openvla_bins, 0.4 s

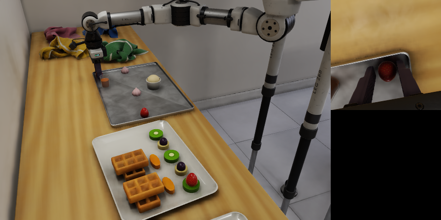R -287 -158 1274, 2 83 55, -35 -51 78, 36. Base. Camera 583, -2 -84 -55

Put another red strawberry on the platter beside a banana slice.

128 128 128 128 128 128 73 128 128 128
